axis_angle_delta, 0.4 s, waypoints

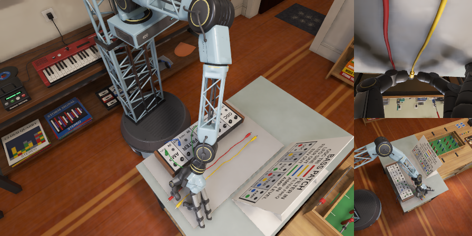R 749 -463 819, 5 -61 -79, 100 1 6, 19, tips 0 -23 158, 30 123 158, 0 19 160, -30 124 157. Base. Camera 940 -617 1787, -42 39 -82, 74 67 -6

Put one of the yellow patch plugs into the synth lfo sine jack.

position: -0.1 -0.3 -0.3; rotation: -0.12 -0.88 0.47 0.4; gripper: 1.5; thumb: 0.0 0.3 0.0; index: 0.0 0.2 -0.1; middle: 0.0 -0.2 0.0; ring: 0.0 0.0 0.0
base: 0.0 0.0 0.0
